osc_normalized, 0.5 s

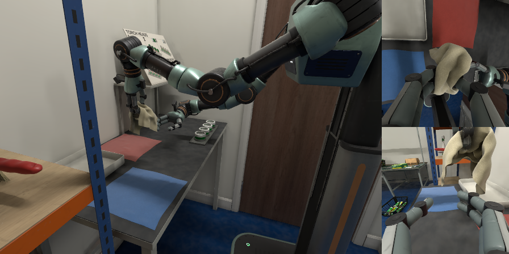R 583 -19 901, 12 98 -16, 99 -12 0, 44, tips 0 -31 145, 12 30 146, -12 30 147. L 648 72 998, 7 -31 -95, -10 -95 30, 0, tips 0 9 146, 12 -7 148, -12 -6 147. Base. Camera 237 770 1216, 26 -90 -34, -96 -28 3

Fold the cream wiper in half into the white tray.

[-0.027, 0.138, 0.145, 0.035, -0.005, -0.044, 0.30, 0.000, 0.000, 0.000, 0.000, 0.000, 0.000, 0.000, 0.000, 0.000, 0.000, 0.000, 0.000, 0.000, 0.000, 0.000, 1.00, 0.000, 0.000, 0.000, 0.000, 0.000, 0.000, 0.000, 0.000, 0.000, 0.000, 0.000, 0.000]
